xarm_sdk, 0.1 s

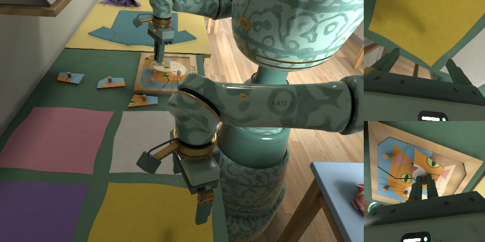R 316 -261 823, 9 2 -100, 19 -98 0, 12. L 438 351 864, -1 0 -100, 0 -100 0, 110. Base. Camera 581 631 1307, -30 -70 -65, -94 35 5
right.set_servo_cartesian([316.1, -260.6, 822.5, 180.0, -5.0, 11.0])
right.set_gripper_position(91)
left.set_servo_cartesian([437.5, 351.3, 864.0, -179.7, 0.3, -0.1])
left.set_gripper_position(850)
base.move(0.0, 0.0, 0.0)

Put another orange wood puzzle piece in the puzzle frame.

right.set_servo_cartesian([288.0, -268.2, 816.2, 179.9, -4.8, 11.0])
right.set_gripper_position(54)
left.set_servo_cartesian([437.6, 351.3, 863.8, -179.7, 0.3, -0.1])
